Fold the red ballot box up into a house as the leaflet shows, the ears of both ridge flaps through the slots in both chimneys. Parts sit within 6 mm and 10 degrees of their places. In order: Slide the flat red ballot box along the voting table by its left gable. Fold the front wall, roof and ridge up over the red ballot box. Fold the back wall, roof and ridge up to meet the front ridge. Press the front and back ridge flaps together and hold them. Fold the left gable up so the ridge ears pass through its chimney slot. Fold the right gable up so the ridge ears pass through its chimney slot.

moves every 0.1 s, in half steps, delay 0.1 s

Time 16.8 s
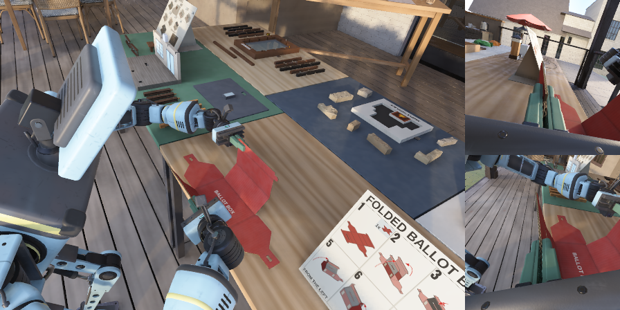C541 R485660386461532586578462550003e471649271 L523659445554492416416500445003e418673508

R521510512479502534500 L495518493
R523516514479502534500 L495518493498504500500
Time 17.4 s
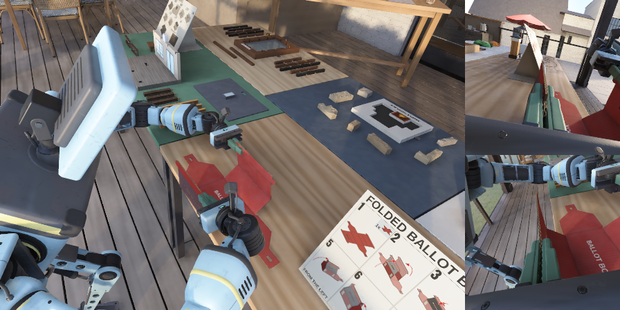C541 R492661391450534580584497554003e477646284 L520661443554492416416502445003e415674510

R534500521521502470500 L459492470495504508500
R532504519523504466500 L451492465491506511500
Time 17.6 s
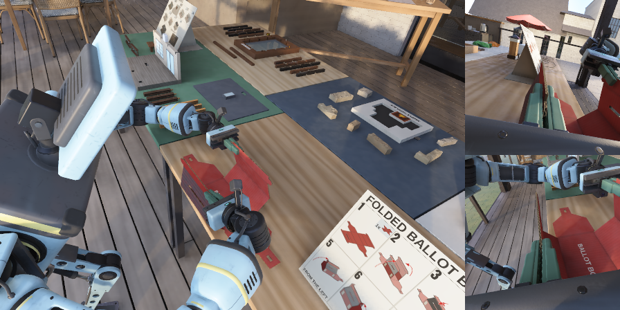C541 R495660393452534581584490554003e478645285 L517660441555492417416502445003e414674510

R532504519523504464500 L441492460488506517500
R532504519521504468500 L432490455484506523500
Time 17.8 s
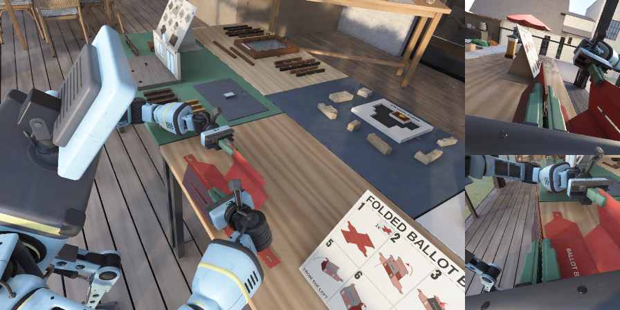C541 R498660395456533583582476553003e478647286 L512659438555492417416498445003e411673512

R534504519517504471500 L434494458481506528500
R542510524510504483500 L471516483481506528500
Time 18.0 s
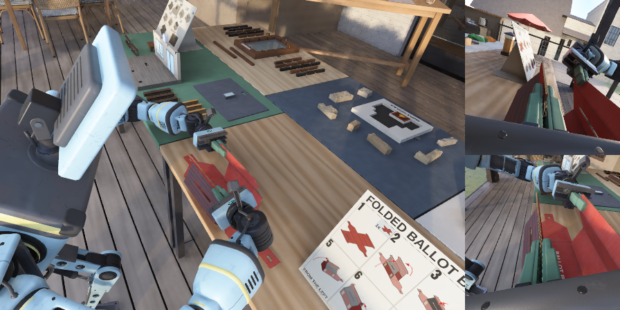C541 R501660397459532586578463551003e478649287 L506658434556492417417489445003e407671514

R550520529503504494500 L513538509483506527500
R538520520 L523538516488504517500
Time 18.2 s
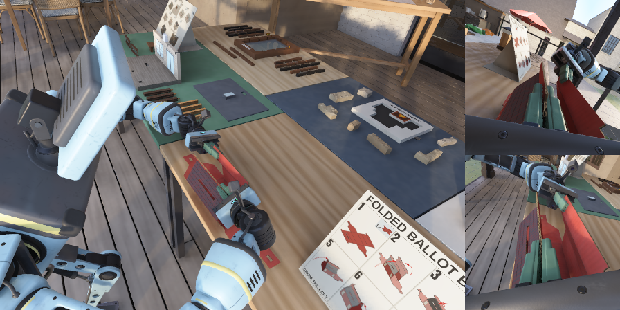C541 R504660399461531587576456549003e479650290 L502658431556492418418478447003e405670515

R519514508
hold
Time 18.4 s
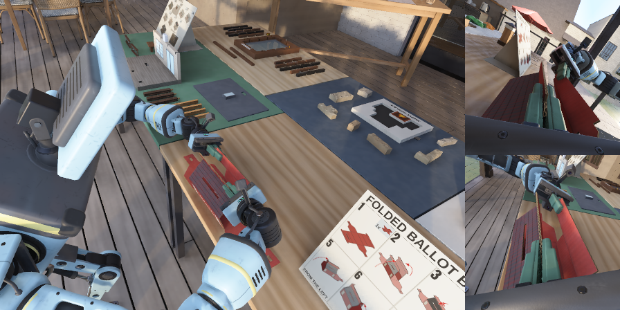C541 R508661402462531587576457549003e481651294 L505662433556492418420471448003e406672514

hold
R516502505500502500524 L500508502
